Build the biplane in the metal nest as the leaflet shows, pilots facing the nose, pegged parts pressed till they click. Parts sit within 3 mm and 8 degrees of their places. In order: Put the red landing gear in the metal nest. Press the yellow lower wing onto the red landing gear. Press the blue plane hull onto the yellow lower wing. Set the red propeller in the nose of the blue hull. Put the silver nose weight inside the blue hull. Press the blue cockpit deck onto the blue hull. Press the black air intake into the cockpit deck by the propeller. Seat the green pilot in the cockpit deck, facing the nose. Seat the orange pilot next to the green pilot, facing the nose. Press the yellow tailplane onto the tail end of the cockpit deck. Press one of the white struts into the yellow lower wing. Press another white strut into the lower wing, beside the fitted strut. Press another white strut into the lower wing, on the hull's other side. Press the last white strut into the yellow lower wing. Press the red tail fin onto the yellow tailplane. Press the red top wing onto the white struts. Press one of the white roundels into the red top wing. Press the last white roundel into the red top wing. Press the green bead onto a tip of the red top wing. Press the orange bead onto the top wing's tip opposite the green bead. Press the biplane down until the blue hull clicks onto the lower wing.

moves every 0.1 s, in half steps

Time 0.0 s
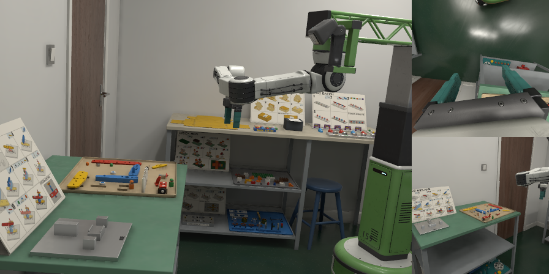C511 R536584749500600500533500406094e537536668

hold
R500496500
R500484500e500484500
R500468500e500468500
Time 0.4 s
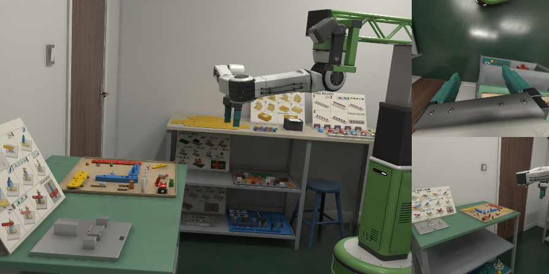C511 R536582749500600500533500406094e537534668

R500456500e500456500
R502448499e500452500
R502444499e498450501
R501456502e500460500
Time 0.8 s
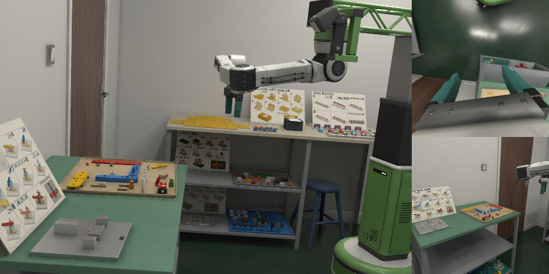C511 R536571749500600500533500406094e537524667

R501460502e500462500
R500460500e500460500
R500460500e500460500
R500458500e500460500
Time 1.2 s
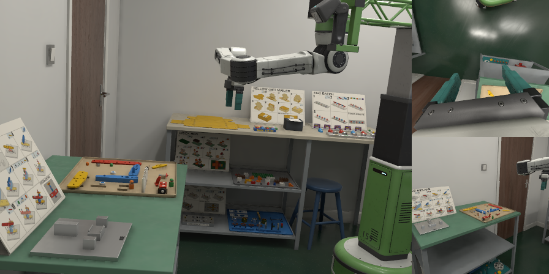C511 R536563749500600500533500406094e537516668

R500458500e500460500
R500462500e500462500
R500470500e502466499
R500482500e502476499
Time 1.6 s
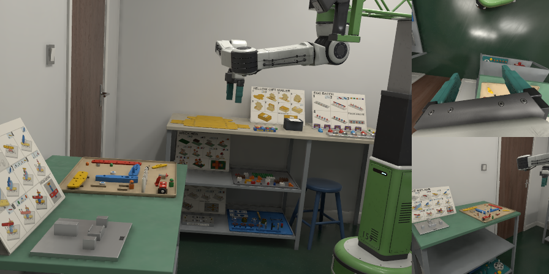C511 R536555749500600500533500406094e537508668

hold
hold
hold
hold
hold
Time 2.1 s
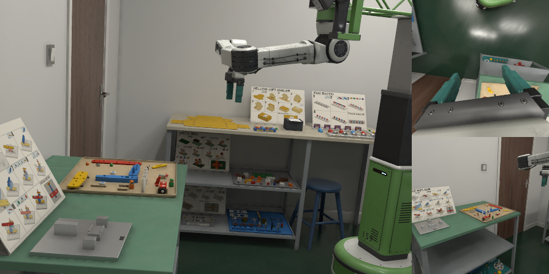C511 R536555749500600500533500406094e537507667

hold
B502501499
B504502498
B507504497
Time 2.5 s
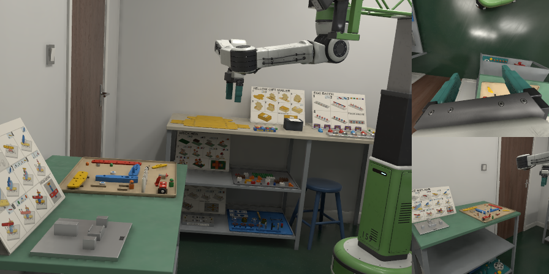C511 R535555749500600500533500406094e537507667

B510506496
B513507495
B516509494
B518511493
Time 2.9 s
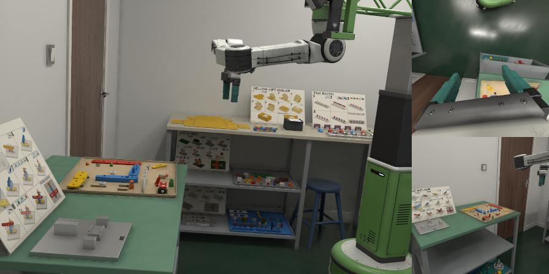C511 R531555746500600500531500405094e532507665

R502500499 B521512492
B524513491
B526514490
B528515489
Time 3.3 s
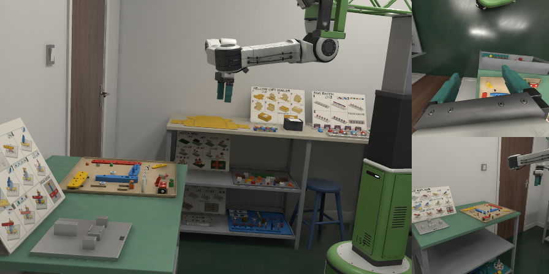C511 R523555742500600500529500404094e522507661

B530517488
B532518487
B534519487
B536520486
